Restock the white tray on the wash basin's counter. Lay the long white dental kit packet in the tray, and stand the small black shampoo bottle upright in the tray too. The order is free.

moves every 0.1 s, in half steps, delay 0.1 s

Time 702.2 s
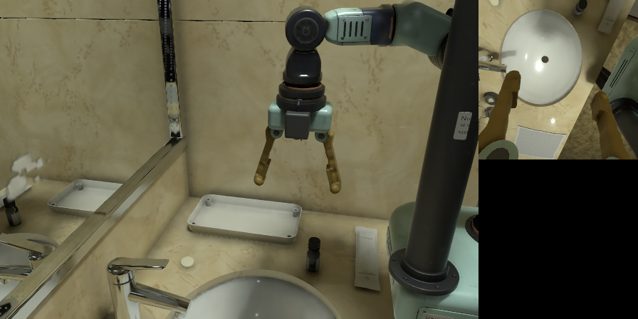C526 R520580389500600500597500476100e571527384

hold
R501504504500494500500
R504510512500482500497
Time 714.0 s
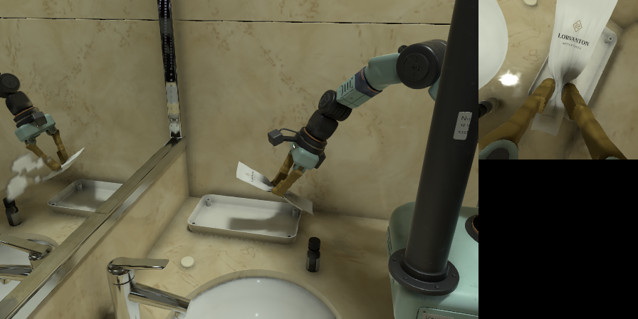C526 R516619454451587510503490599013e574539415

R438520541506532513500
R455542527506520511500
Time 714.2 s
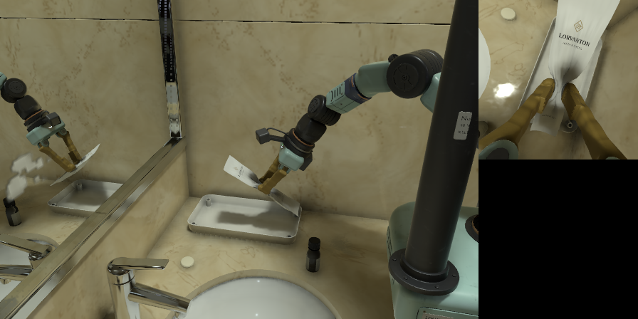C526 R509620459448584517516489598013e571543416

R477562516505510506500
R486568508
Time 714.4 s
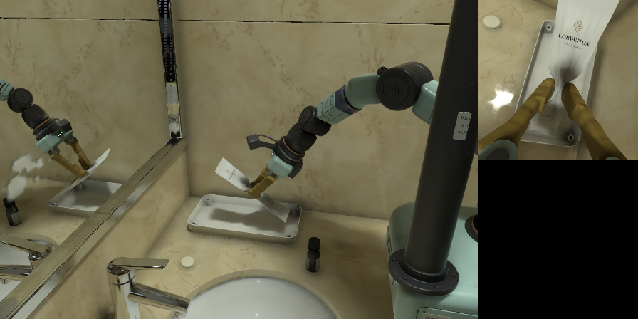C526 R505626461447582522522489597013e567549417

R484568505
R481568505
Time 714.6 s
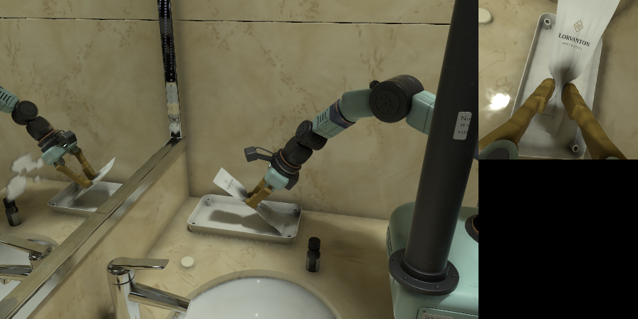C526 R504633462447581523523488597013e565554418

R482562504
R490548503
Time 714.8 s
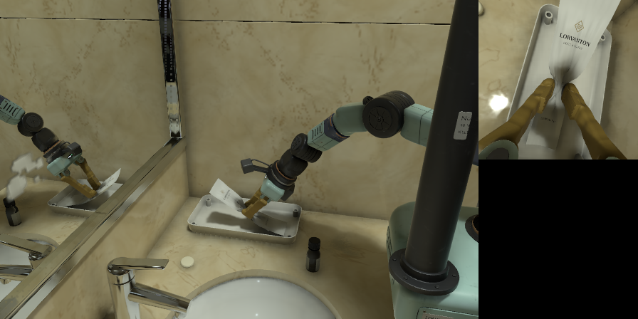C526 R501640462447581523523488597013e564562419

R497534502500500500529
R500518500
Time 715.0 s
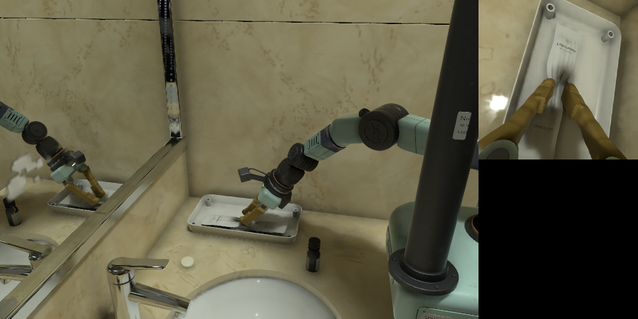C526 R500645463447581523523488597012e563568420

hold
hold
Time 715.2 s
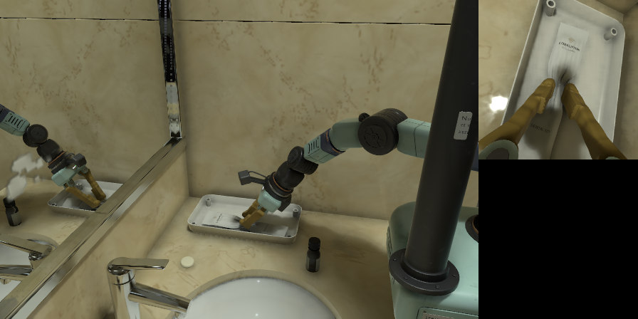C526 R500646463446581523524488596015e563570420

hold
hold
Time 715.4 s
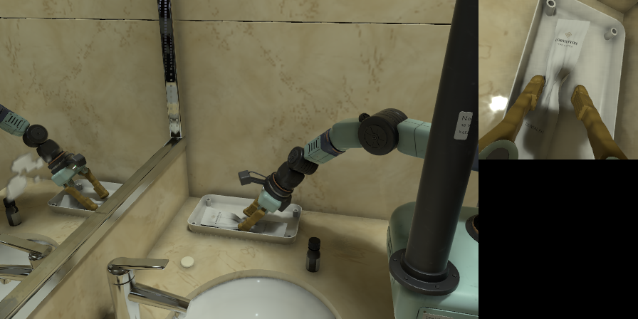C526 R500646463447581523523488597042e563570420

hold
hold
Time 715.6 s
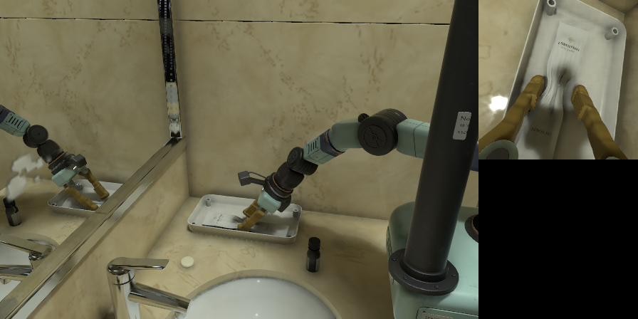C526 R500647463447581523523488597042e562570420

hold
hold
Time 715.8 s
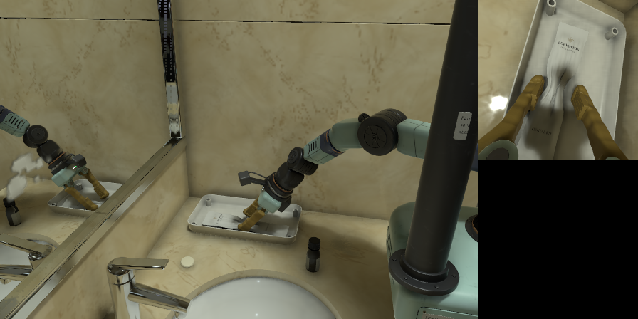C526 R500646463447581523523488597042e562570420

hold
hold
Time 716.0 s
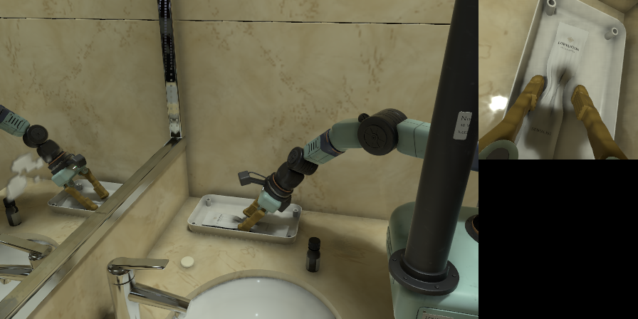C526 R500646463447581523523488597042e562570420

R500482500
R500460500
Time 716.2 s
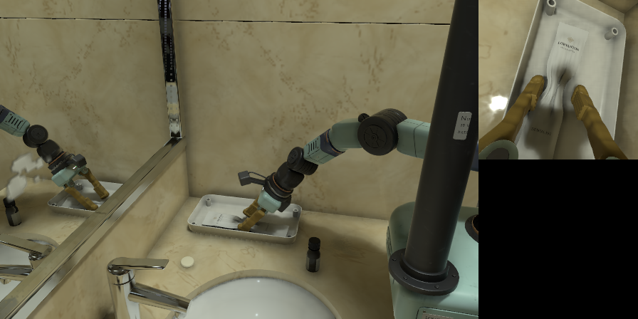C526 R500646463447581523523488597042e562570420

R502434499500508500500
R503420495499516498504
